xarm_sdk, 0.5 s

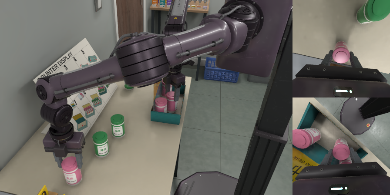R 312 22 86, 0 0 -100, -86 50 0, 53. L 453 533 81, 0 0 -100, -91 -41 0, 53. Base. Camera -20 898 712, 39 -73 -57, -89 -46 0
right.set_servo_cartesian([311.7, 22.2, 86.1, 179.8, -0.2, -120.2])
right.set_gripper_position(410)
left.set_servo_cartesian([452.7, 533.0, 81.5, -180.0, 0.1, -65.6])
left.set_gripper_position(409)
base.move(0.0, 0.0, 0.0)

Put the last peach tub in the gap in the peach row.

right.set_servo_cartesian([312.1, 22.1, 85.9, 179.8, -0.2, -120.2])
right.set_gripper_position(502)
left.set_servo_cartesian([452.9, 533.2, 82.1, -180.0, 0.1, -65.6])
left.set_gripper_position(363)
